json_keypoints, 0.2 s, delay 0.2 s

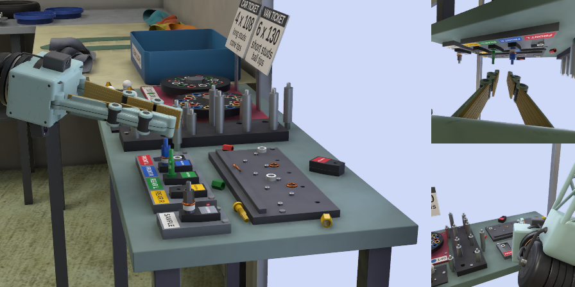R 688 -384 908, -39 -89 -21, 90 -42 9, 26. Camera -410 -229 1208, 93 -20 -29, -21 -98 0
{"arm": {"points": [735.2, -276.8, 933.3, 667.3, -374.5, 905.7, 708.7, -393.7, 909.8]}}

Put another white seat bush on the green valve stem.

{"arm": {"points": [753.3, -311.8, 981.0, 718.8, -398.5, 902.1, 759.8, -414.2, 914.8]}}
